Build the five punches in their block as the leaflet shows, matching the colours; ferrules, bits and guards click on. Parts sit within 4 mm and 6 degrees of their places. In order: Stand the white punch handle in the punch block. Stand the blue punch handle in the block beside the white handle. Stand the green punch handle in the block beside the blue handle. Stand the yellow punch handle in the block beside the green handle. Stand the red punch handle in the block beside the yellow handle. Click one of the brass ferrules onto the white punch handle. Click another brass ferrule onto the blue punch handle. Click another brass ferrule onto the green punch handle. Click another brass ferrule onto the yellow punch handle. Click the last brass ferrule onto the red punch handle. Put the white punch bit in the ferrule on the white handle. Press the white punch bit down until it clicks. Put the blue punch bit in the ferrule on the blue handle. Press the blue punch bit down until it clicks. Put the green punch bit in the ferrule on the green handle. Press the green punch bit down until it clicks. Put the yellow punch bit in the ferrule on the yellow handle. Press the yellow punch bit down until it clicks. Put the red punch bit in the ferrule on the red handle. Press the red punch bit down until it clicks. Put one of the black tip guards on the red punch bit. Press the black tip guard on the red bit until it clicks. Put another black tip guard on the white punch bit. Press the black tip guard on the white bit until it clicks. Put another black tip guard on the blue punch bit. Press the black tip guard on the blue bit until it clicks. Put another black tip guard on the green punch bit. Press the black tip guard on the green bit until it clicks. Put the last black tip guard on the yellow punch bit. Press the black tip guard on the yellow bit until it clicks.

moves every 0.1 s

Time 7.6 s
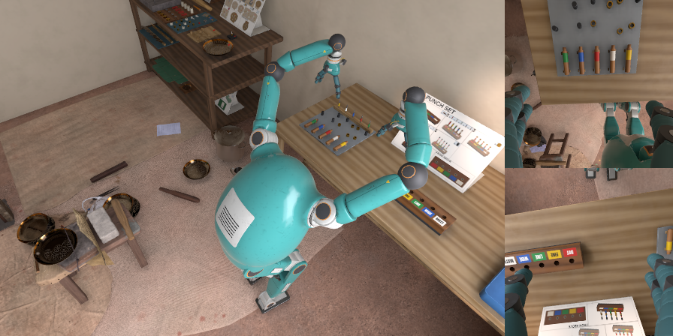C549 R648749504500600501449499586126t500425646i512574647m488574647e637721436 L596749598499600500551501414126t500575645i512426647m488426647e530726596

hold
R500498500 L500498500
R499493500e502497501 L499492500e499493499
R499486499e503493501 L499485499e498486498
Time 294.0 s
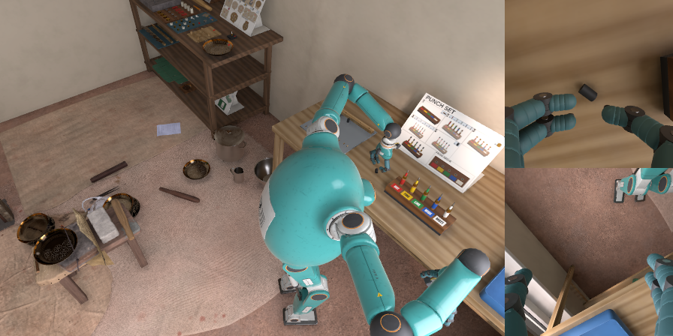C549 R646766352501600501493499600126t500425646i512574647m488574647e584714310 L657816529500600500521500402025t500522629i512480630m488480630e608732580

L500500500501554500500e501497499
L500500500500553500500
L500500500500554500500
L499501500501554500500
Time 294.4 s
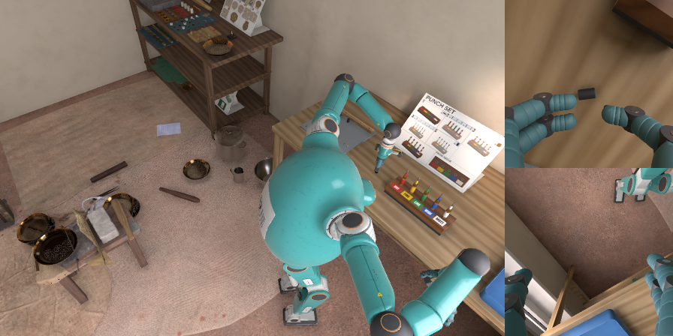C549 R646766352500600501493499600126t500425646i512574647m488574647e584714310 L657816529500600500442500419025t500522629i512480630m488480630e608731580

L500500500501553500500
L500499500501554500500e501496499
L500500500501554500500
L500500500501551500500
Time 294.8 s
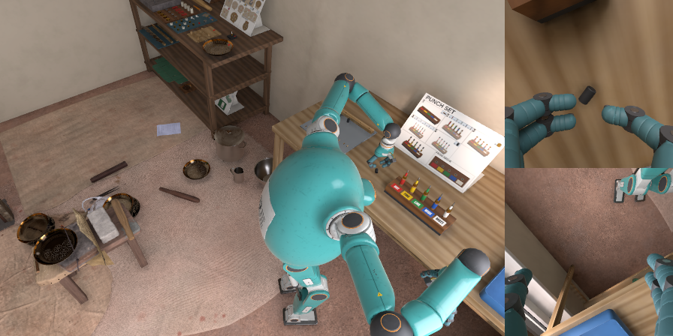C549 R646766352501600501493499600126t500425646i512574647m488574647e584714310 L657816529501600501401501487025t500522629i512480630m488480630e608730580

L500501500500541501500
L500500500500528501500
L500500500500514500500
hold
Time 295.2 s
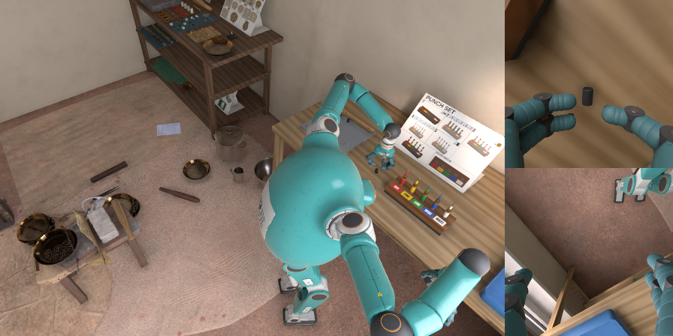C549 R646766352500600501493499600126t500425646i512574647m488574647e584714310 L657816529501600500405501531025t500522629i512480630m488480630e608730580

hold
L501506500500500500500
L501514501
L501519501500500501500
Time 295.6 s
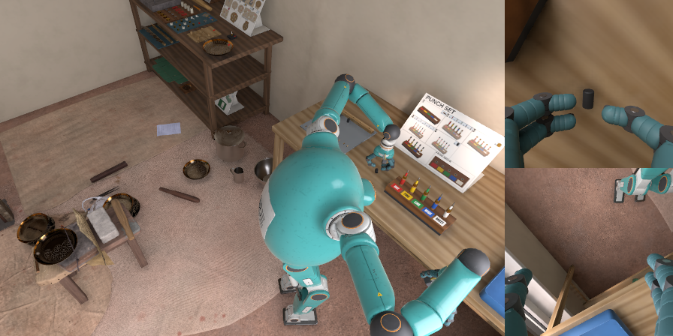C549 R646766352501600501493499600126t500425646i512574647m488574647e584714310 L657818529501600500405501532025t500522629i512480630m488480630e609732580

L502521501
L501517500
L500510501
L500504500
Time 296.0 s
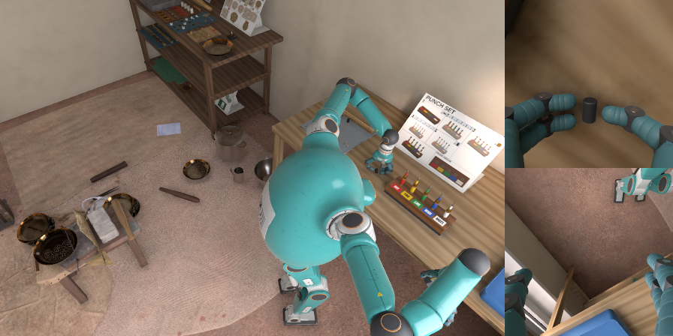C549 R646766352501600501493499600126t500425646i512574647m488574647e584714310 L658826530500600500405500532025t500522629i512480630m488480630e611736579

hold
L500500500
Lt500495500i500504500m500504500
Lt500494500i500505500
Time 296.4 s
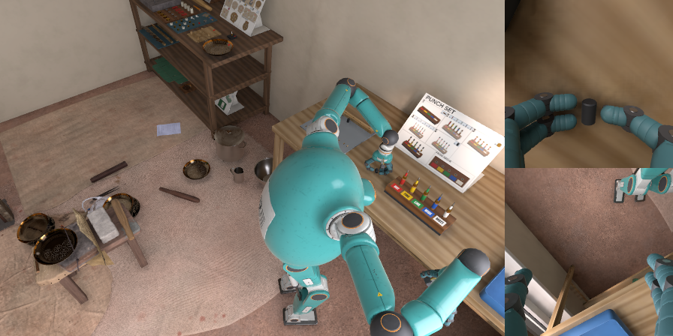C549 R646766352501600501493499600126t500425646i512574647m488574647e584714310 L658826530500600500405500532023t500521629i512480630m488480630e611736579

Lm500504500
Lt500497500i500505500m500504500
Lt500498500i500505500m500504500
Lt500498500i500505500m500504500
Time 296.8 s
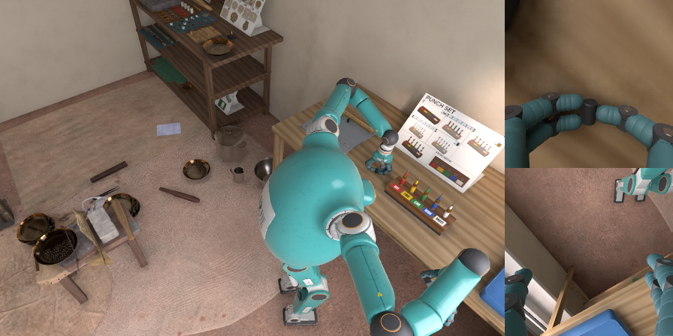C549 R646766352501600501493499600126t500425646i512574647m488574647e584714310 L658826530500600500405500532012t500515629i512487630m488486630e611736579

Lt500502500i500502500m500504500
Lt500500499m500501500
Lt500497498i500502499m500501499
Lt500493497i500504498m500502499
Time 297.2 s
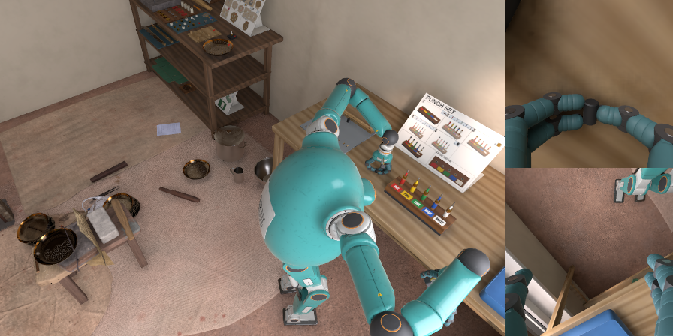C549 R646766352500600501493499600126t500425646i512574647m488574647e584714310 L658826530500600500405500532011t500515629i512488631m488487630e611736579

Lt500494497m500503498
L500496500t500494498i500505498m500505498
L500492500
L500487500e499490500
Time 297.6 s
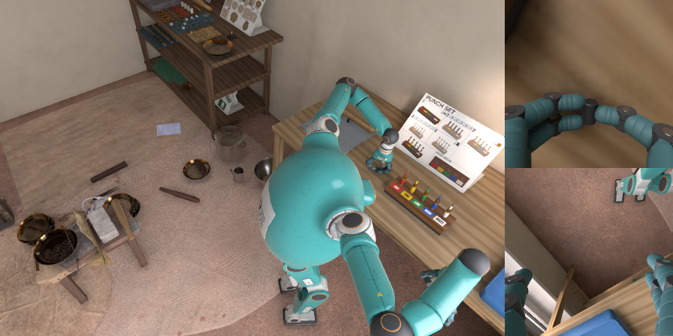C549 R646766352501600501493499600126t500425646i512574647m488574647e584714310 L658824530500600500405500532009t500514629i512488631m488487630e610735579

L500484500i500506497
L501483500
L500485500
L500491500
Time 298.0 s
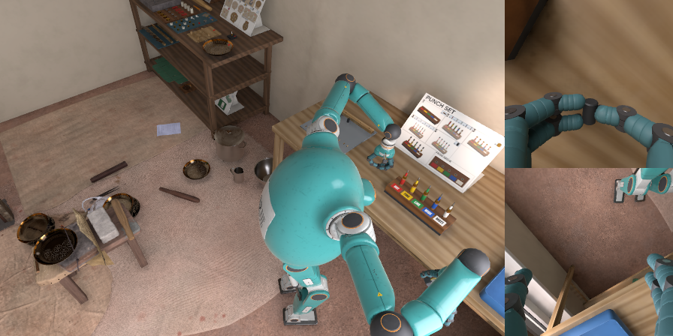C549 R646766352501600501493499600126t500425646i512574647m488574647e584714310 L658817530500600500405500532009t500514629i512488631m488487630e609731580

L500497500
hold
hold
L505494492
L510487485499500501500
